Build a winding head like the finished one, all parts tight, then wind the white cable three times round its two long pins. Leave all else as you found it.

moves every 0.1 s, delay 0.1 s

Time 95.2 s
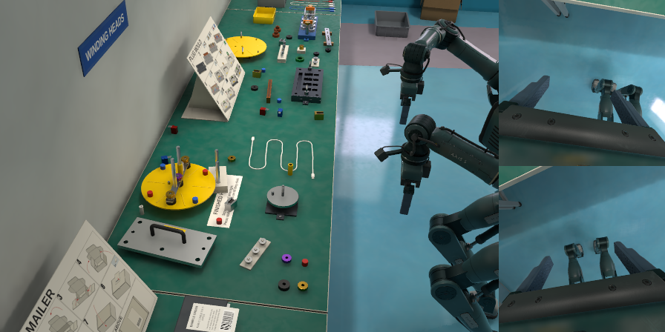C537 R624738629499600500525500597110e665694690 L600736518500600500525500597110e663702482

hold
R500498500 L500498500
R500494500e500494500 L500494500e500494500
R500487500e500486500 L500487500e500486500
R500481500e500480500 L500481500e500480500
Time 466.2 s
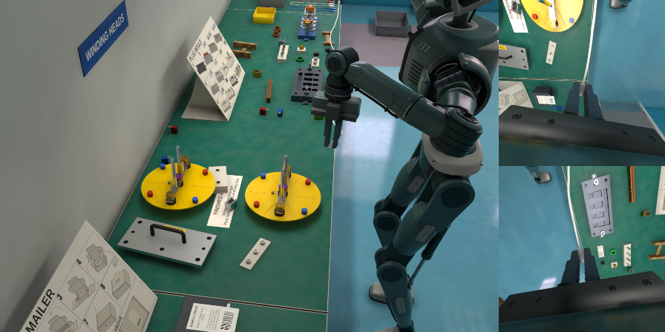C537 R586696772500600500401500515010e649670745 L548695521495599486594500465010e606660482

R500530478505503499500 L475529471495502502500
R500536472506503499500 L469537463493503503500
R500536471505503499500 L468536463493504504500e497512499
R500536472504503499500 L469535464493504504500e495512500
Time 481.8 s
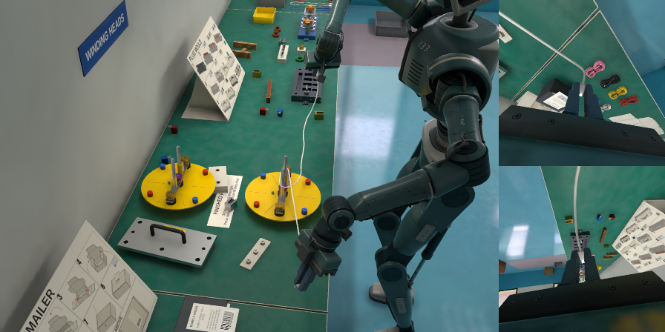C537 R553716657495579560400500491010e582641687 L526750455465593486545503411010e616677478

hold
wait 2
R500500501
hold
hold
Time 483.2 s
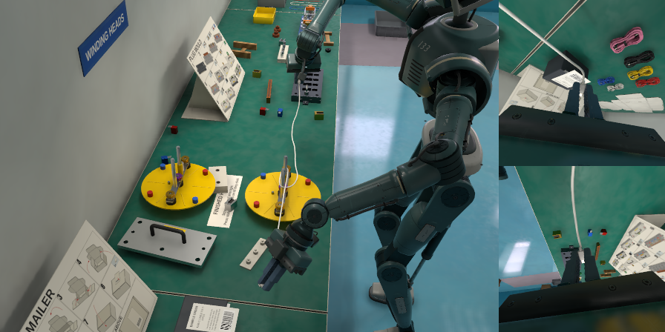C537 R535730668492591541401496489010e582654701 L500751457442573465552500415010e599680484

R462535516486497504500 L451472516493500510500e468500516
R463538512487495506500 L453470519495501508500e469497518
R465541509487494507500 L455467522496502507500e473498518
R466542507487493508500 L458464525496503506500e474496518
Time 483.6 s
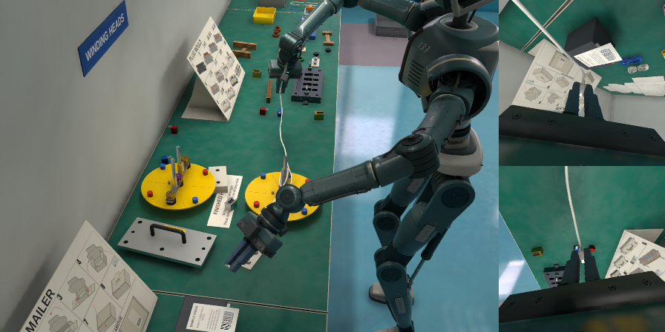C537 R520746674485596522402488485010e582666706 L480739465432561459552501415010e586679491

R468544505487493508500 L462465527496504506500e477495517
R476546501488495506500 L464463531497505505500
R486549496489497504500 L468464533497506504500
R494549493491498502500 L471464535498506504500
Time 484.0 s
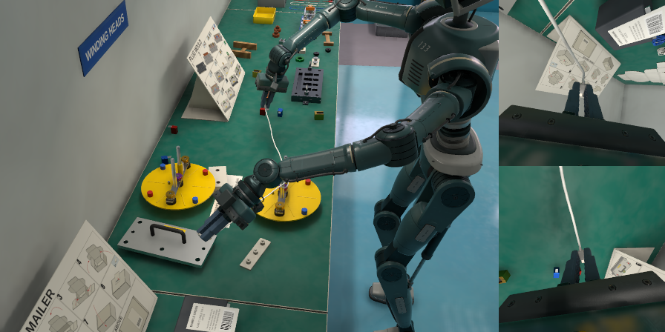C537 R509762677477597506404478481010e582678706 L466726475426555460547500412010e580677496

R499547491493499501500 L473464538499507504500
R501539490496500500500 L475465542499507503500
R501530490498500500514 L477466543499507502500
R500517494 L479468546499508501500
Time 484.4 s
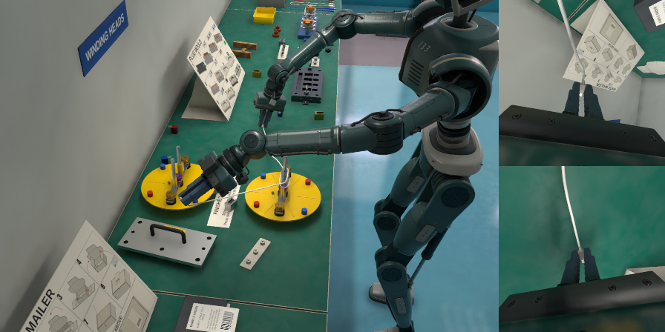C537 R508781674475597496405475482010e582691703 L455711491420550467539500408010e573673503

L481471547500508500500
L482475550500508500500e484487524
L482478552500508500500
L484481554500509500500
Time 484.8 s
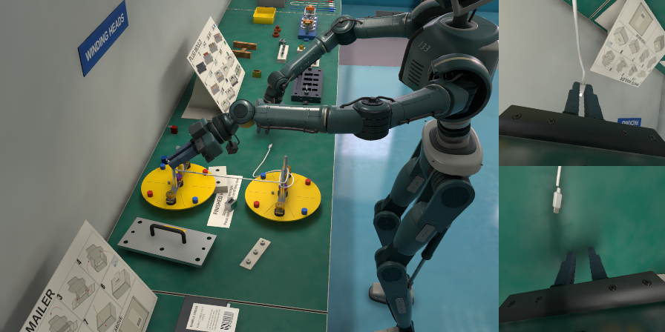C537 R508786672475597495405475482024e581694700 L446697514416550477526500404010e565667515

R501497500 L487483555500509500500
R505483501 L491483556500509501500
R509467502e503472518 L494483558500509501500
R513455504 L498485557500509500500
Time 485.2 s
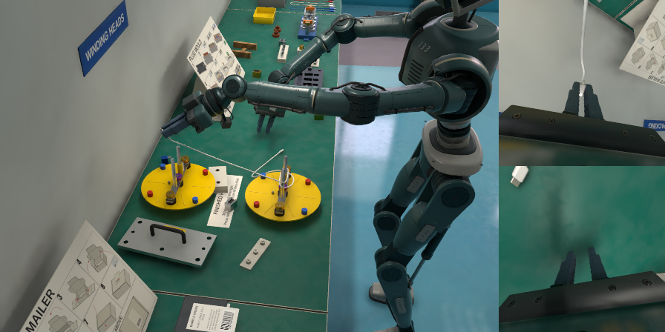C537 R510781673475597495405475482024e582689705 L441690537414549488514500401010e560665524

R516450505 L501487559500510500500
R520450509500501498500 L503490559500511500500
R524452513501501497540 L505493560500512500500
R529456519501501496540 L507497560501513500500
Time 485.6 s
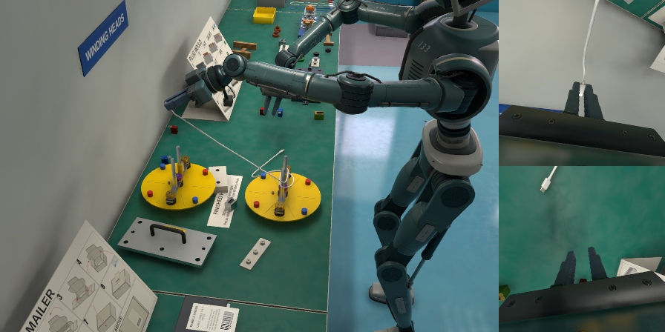C537 R515763675475597496405475482024e586678713 L441686559413550499501500400010e559663530

R532462523500501496540 L509500560501513500500e495498516
R536468528500502495540 L511504560500514499500e495499517
R538475532501502494540 L512507560499515499500e496499518
R540480534501502493540 L514511558499515498500e495505518
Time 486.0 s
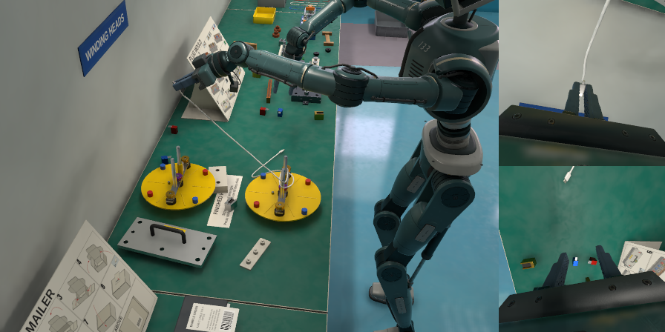C537 R530746685481598497403481484059e601666728 L446686587415550517480500402010e556662539

R541483536501502493540 L517513558499515497500e496506518
R542485537501502493538 L521514556499515496500
R541486537501502493500 L523515554499515497500
R541485536500502493500 L526517552499515496500
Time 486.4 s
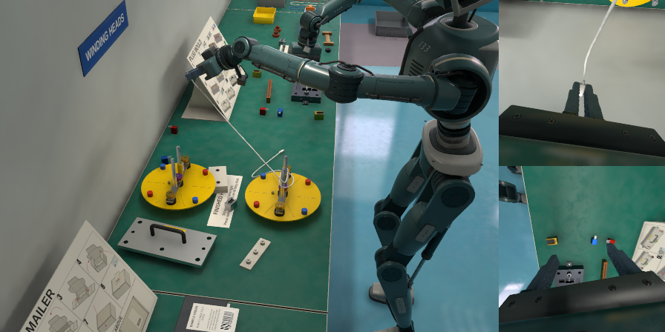C537 R547738700489599499401489487095e618665738 L454691611423555534459499409010e555665546

R541485536500503493500 L527517547499515496500
R537487534501502494500 L518510529499509498500
R532489529501502495500 L507504511
R519493517
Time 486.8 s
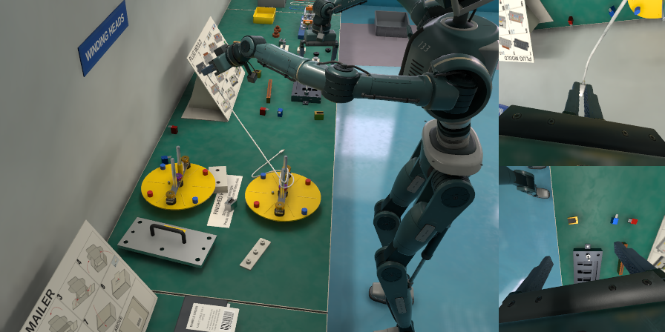C537 R564733714498600499401498490110e635667743 L463697626432558545445500417010e554667549

hold
hold
hold
R500500500500500499500
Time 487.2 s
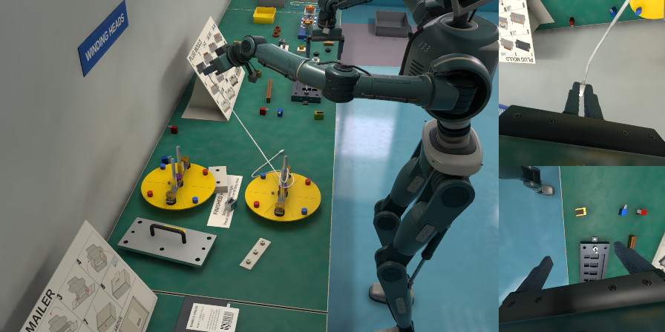C537 R567731717499600500400499491110e636668743 L462697626432558545445500417010e554667549

hold
R500500500 L506506510499504499500
L517518527498509497500
L525529540497513496500
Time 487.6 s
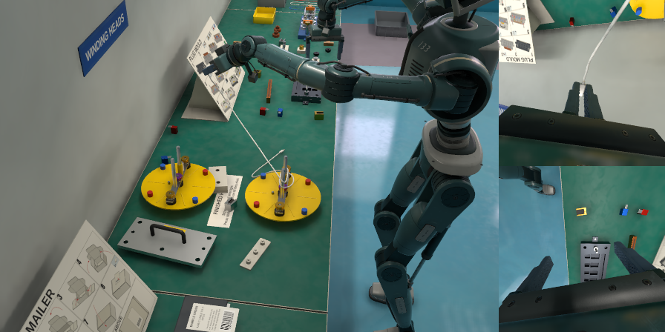C537 R567731717500600500400500491110e636668743 L464698629434559547442500419010e554668551

L527536542496514496500
L525539537496513496500
L526541534496513495500
L527543532496513496500
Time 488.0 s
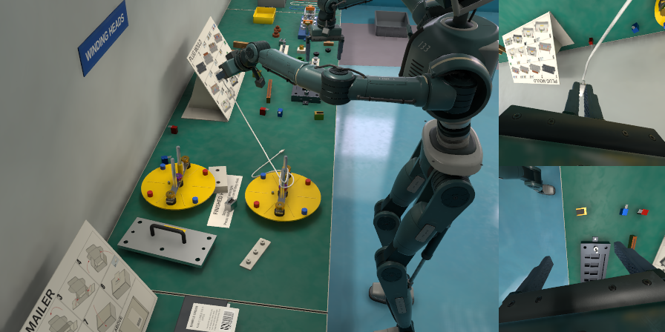C537 R567731717500600500400500491110e636668743 L475713645448565555427499431010e554676560

L529544529496512496500
L531544526496512497500
L533543522496512497500
L536543519497512498500
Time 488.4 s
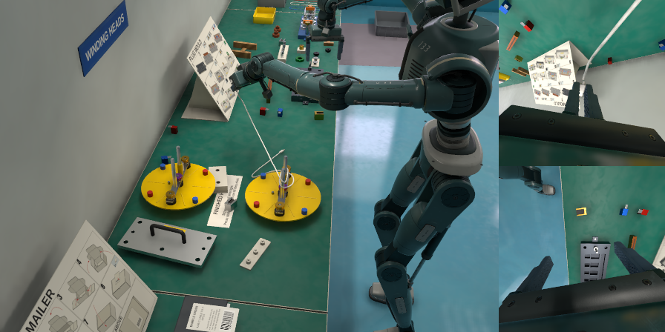C537 R567731717500600500400500491110e636668743 L488732657462571559416500446010e555685566

L538541517497512498500
L541539513497513498500
L546536510497513498500
L550529506496511499500
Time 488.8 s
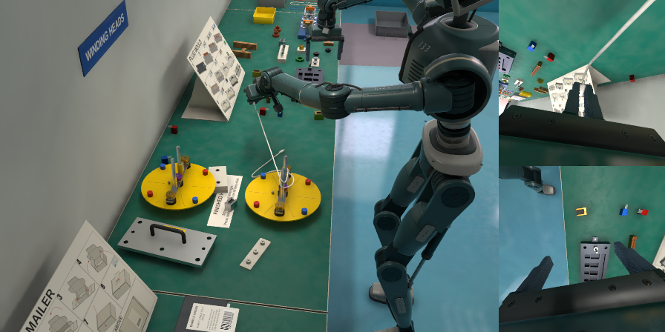C537 R567731717500600500400500491110e636668743 L504749663475575561408500462010e556693566

L554519504496510498500e498498490
Re501497500 L557510500496509498500
L557503496495507498500
L557497493494504498500
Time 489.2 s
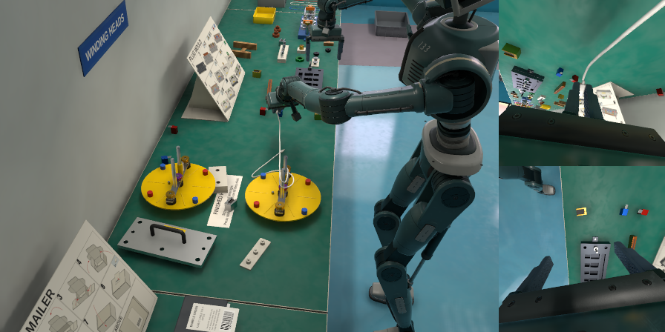C537 R567731717500600500400500491110e636667743 L527756664484579559403500475010e555690561

L555492490493502498500
L550482487493501497500
L544470484493501497500
L537462481493501497500e497467491
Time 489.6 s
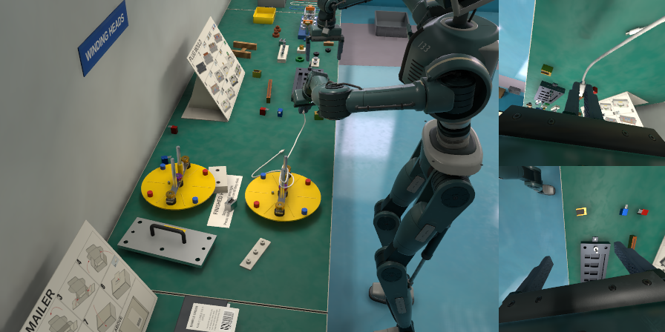C537 R567731717500600500400500491110e636667743 L549751659489585552402500478010e554682557

L533459478493500497500
L531459474492500497500
L531461470490501496500
L530463465489501495500
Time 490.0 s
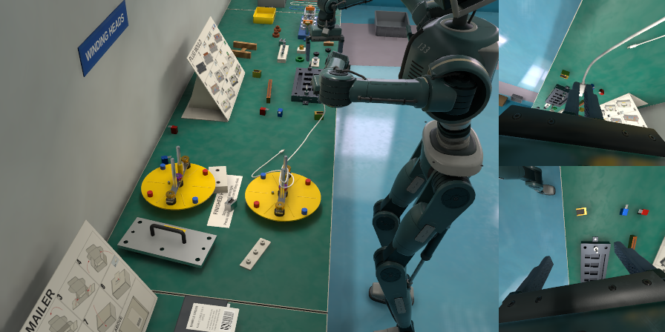C537 R567731717500600500400500491110e636668743 L563735649493590543402502479010e554669552

L528465461488501495500
L525466457487501495500
L521468454486501494500
L518472451486501494500
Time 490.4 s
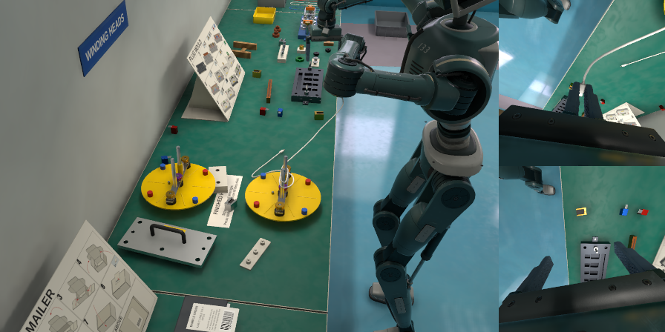C537 R567731717500600500400500491110e636668743 L575721632500596527402505481010e557658544

L517475447487501493500
R500500500 L515479444487501493500e511486466
L511482442487501492500e513490464
L506484441488501491500
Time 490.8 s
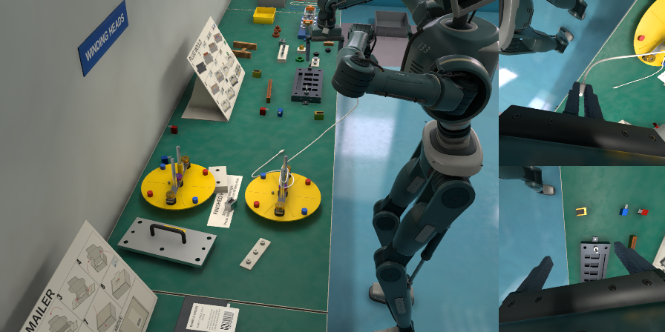C537 R567731717500600500400500491110e636667743 L582711610509599509402511482010e561653530

L501486441490501491500
L496487442494501491500
L493490444499500491500
L491494444502499491500
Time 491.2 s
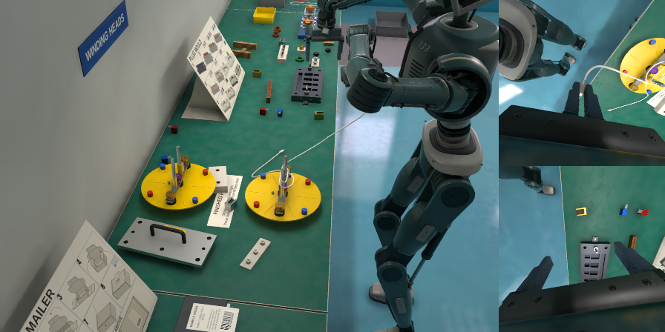C537 R567731717500600500400500491110e636667743 L581706586522598498404521482010e571657509

L490499444505498491500
L489504445507496493500
L487509447508494497500
L490509460506495499500
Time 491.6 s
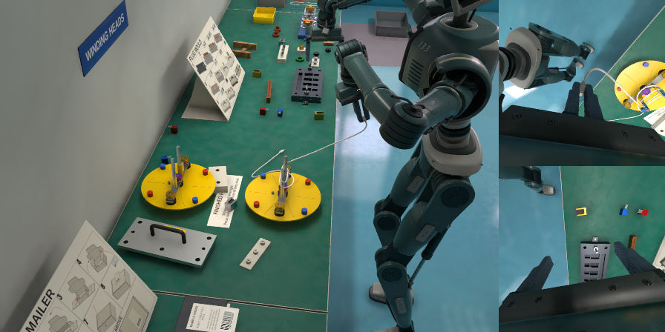C537 R567731717500600500400500491110e636667743 L577707564532594508408533480010e590668489

L495505478503497500500
hold
hold
hold
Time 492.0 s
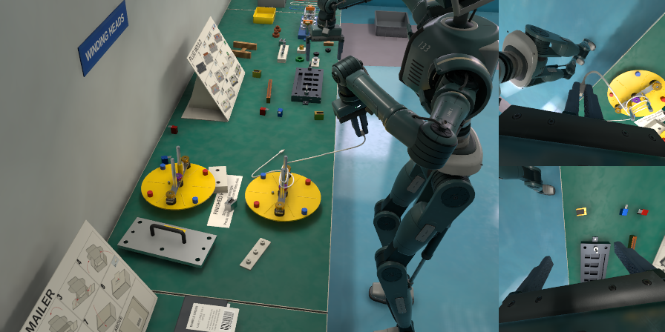C537 R567731717500600500400500491110e636667743 L575709556531594513408534478010e596670485

hold
L493507481506496501500
L486514462511492503500
L481519452512487505500
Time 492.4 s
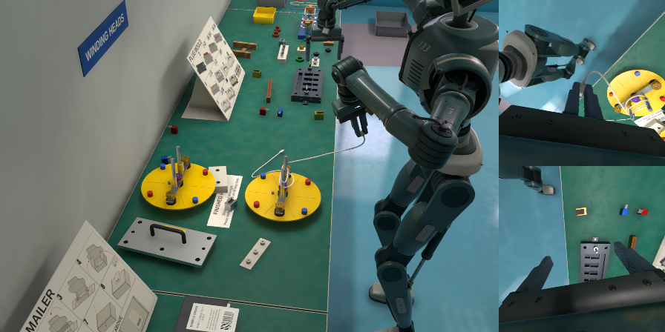C537 R567732717500600500400500491110e636667743 L573710551530593520409534477010e606673481

L477521454509484507500
L473525456507478512500
Re500499500 L471527459505473516500e549512495
L471530460502470518500
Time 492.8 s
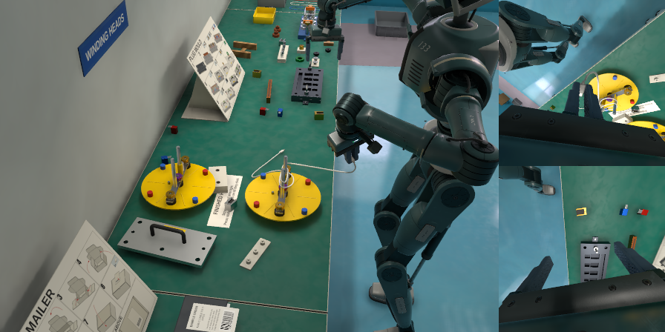C537 R567731717500600500400500491110e636667743 L563720532509592538414526457010e627677476

L471531464500469518500
L474528470498467515500
L476523475497466512500
L479518480496468508500
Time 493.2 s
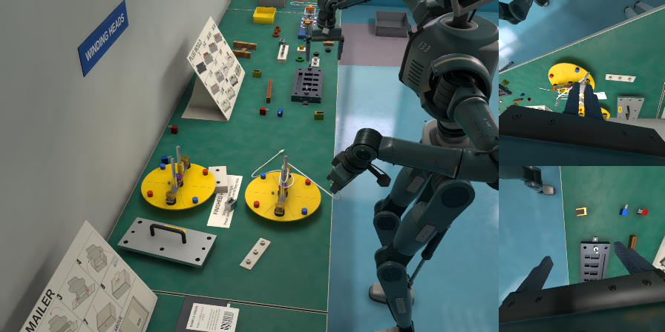C537 R567731717500600500400500491110e636667743 L552731519475590536433511427010e638679477

L482516484496471505500e499500500
L483516486496473504500e494501499
L483517486497475504500
L482519487498475504500
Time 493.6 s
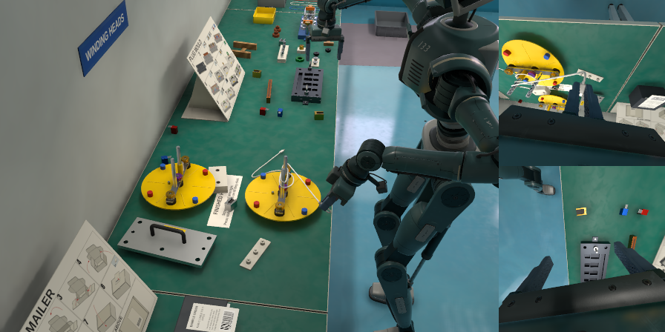C537 R567731717500600500400500491110e636666743 L544739511455588514473501404010e637679477

L480521487498474504500
L478522488499473503500
L476523489499472502500
L473523490500468501500
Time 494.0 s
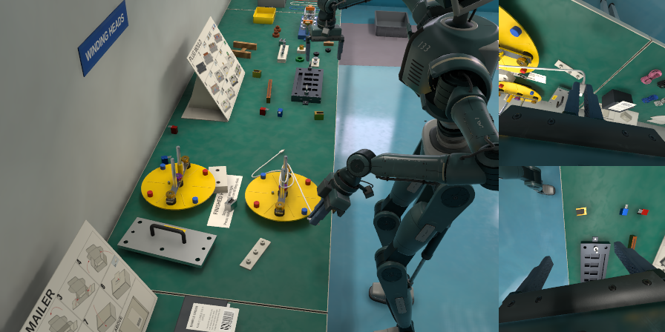C537 R567731717500600500400500491110e636666743 L535748506450586495510500401010e625678477

L470522491500465500500
L464518492501462499500
L459512495501463498500
L453504501500474499500e439500528
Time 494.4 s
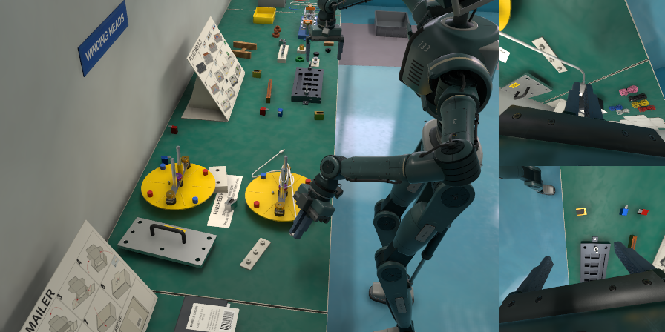C537 R567731717500600500400500491110e636666743 L522757502460587472558501418010e600678483

L449498507500488500500e448497529
L445494513499500501500
L445493519499508501500
L447491525499512502500
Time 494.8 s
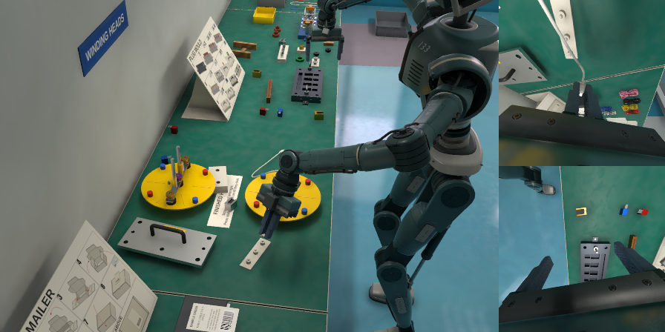C537 R567731717500600500400500491110e636667743 L501756506465587467569500427010e580678496

L451488529498514502500
L455484534498515502500
L459483539499515502500
L464484543499516502500
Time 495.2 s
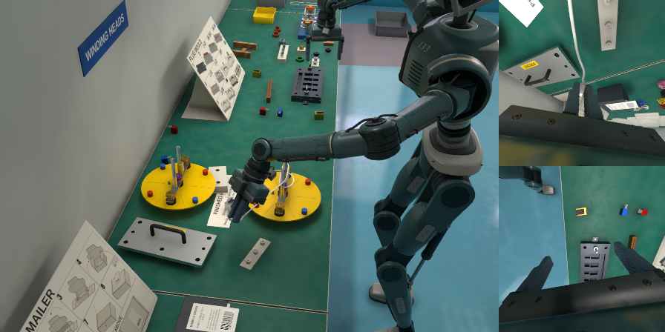C537 R567731717500600500400500491110e636667743 L481751519457586473553500415010e569679508

L468485548500518501500
L474486551500519500500
L479486554501520500500e485495527
L485487556500521499500
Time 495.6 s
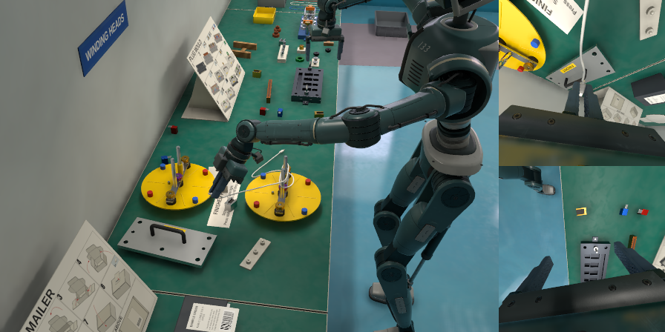C537 R567731717500600500400500491110e636667743 L470745537451586483533500406010e563679517

L491487557500522498500
L498491558500522497500
L503495559501522497500
L508500558500522497500
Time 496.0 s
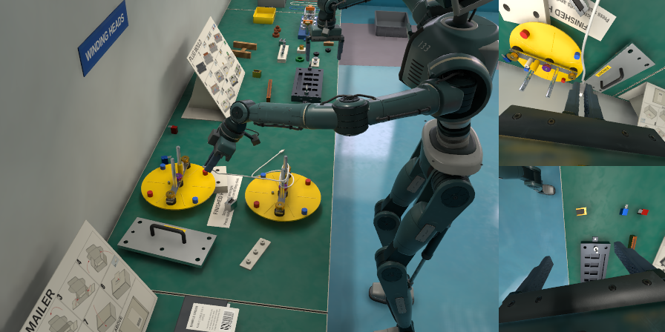C537 R567731717500600500400500491110e636666743 L466740564451587500498499400010e558677530

L513505557499523496500
L519508555499523495500
L524511552499522494500
L530513550498522493500
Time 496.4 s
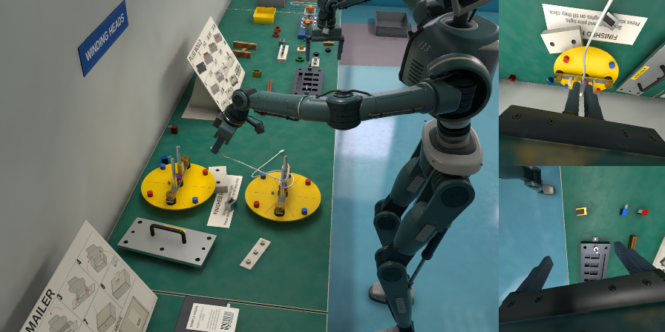C537 R567731717500600500400500491110e636666743 L471742584458590513470499405010e556679536

L535514547497522493500
L540513541496523494500
L545512536495523494500
L548513531495523494500
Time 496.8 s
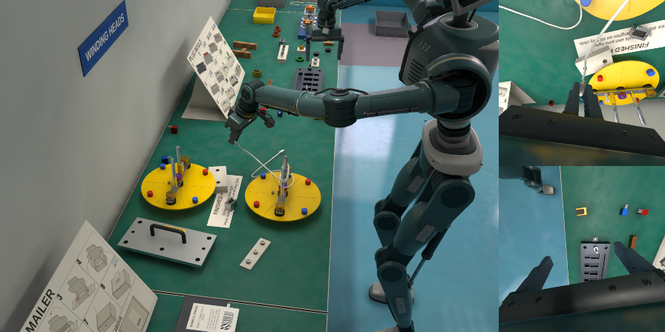C537 R567731717500600500400500491110e636666743 L488748606473594521437499422010e555681542

L552514526494524494500
L554513519494524494500
L556511513493524495500e500496498
L556508506494525496500
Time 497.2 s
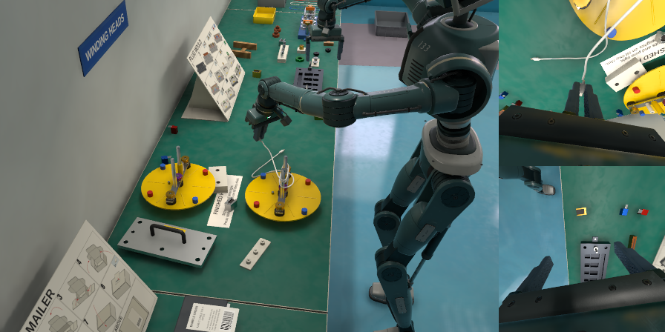C537 R567731717500600500400500491110e636666743 L510753615488597519414499448010e555681543

L558505500494527497500
L556502492493532497500
L553501486492536498500
L549501479492539499500
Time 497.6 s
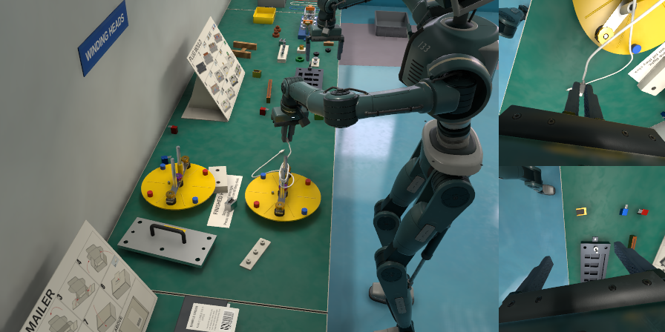C537 R567731717500600500400500491110e636667743 L533755614498599512401499489010e555679538

L544501473492539500500
L538501467493539501500e505490479
L533501463494540502500e507489476
Re500501500 L527501458494540503500e510489471
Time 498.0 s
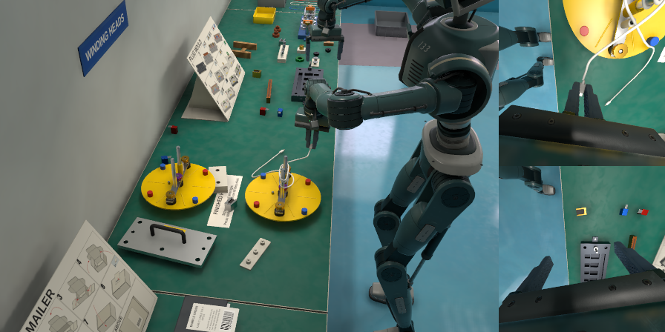C537 R567731717500600500400500491110e636666743 L551756602500600501410499544010e558675529

L521501454495539503500e514489467
L513503450496539503500e520492459
L506501452497536504500
L503502468497523503500
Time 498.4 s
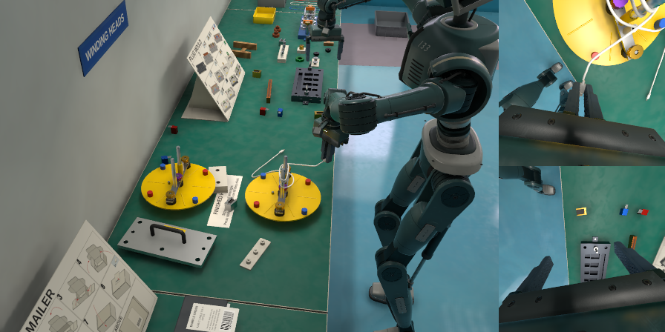C537 R567731717500600500400500491110e636667743 L558756583494600497448499586010e566672513

L501500488498509501500
hold
hold
hold
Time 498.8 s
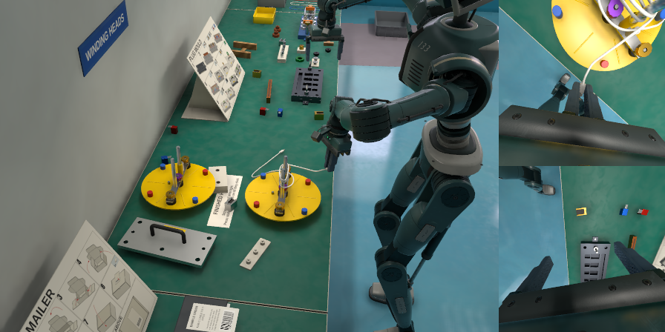C537 R567731717500600500400500491110e636667743 L558756577491600496461500592010e567671510

hold
hold
L501501500
hold
hold
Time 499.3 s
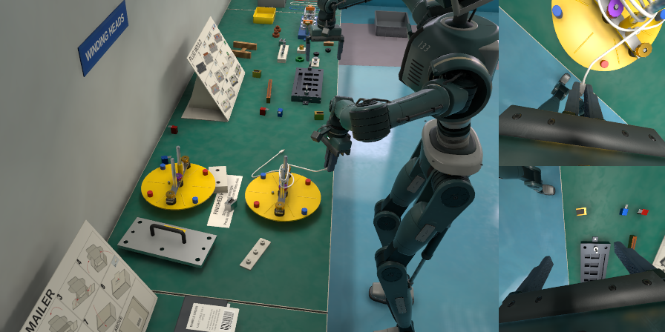C537 R567731717500600500400500491110e636667743 L558757577491600496461500592010e567671510

hold
L498500482500511501500
L495501465499522503500
L490502458499526504500e535504460
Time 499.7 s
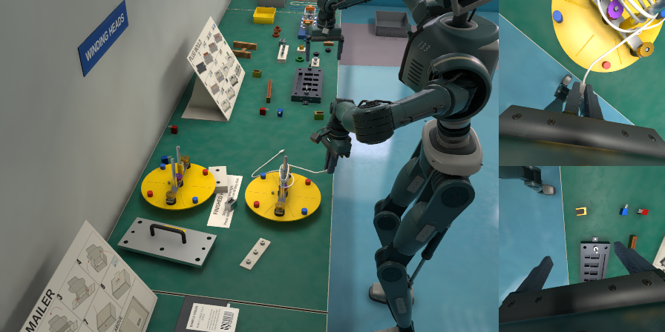C537 R567731717500600500400500491110e636667743 L557757570489599497475500597010e572671504

L485502463499525503500e534507465
L480502468499523502500e529503473
L476502471499522503500e525504479
L472502474499522503500e519506485
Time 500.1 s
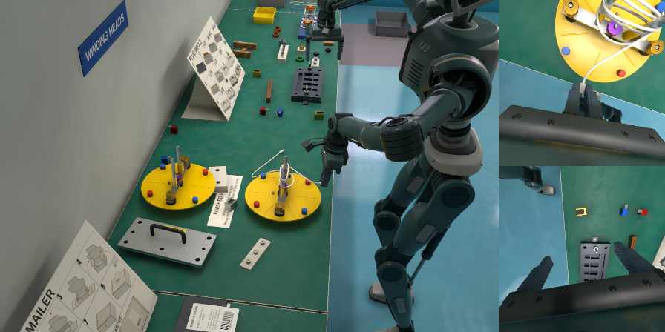C537 R567731717500600500400500491110e636667743 L549758557484599502510499600010e585673492

L470502477499522502500
L466502482500521502500
L466504487501519503500
L478511498502513506500
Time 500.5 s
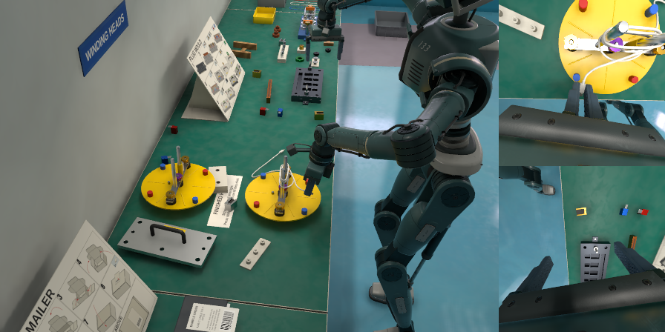C537 R567731717500600500400500491110e636667743 L536759550482598508539499592010e588674490

L492520510503505509500
L501525518504500511500
L503525520505500511500
L503523520506500511500
